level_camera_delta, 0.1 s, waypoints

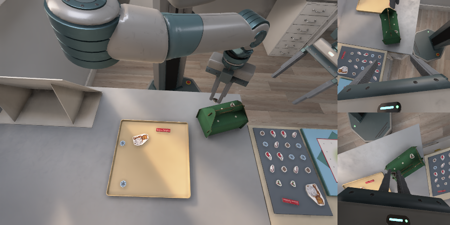R 197 478 339, 1 100 -5, 87 -3 -48, 20. L 461 453 375, -41 91 -11, -28 0 96, 120. Base. Camera 644, 3 87 49, 100 -4 0

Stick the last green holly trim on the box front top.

R501528500500500500498 L500500500499500501500 B500500500
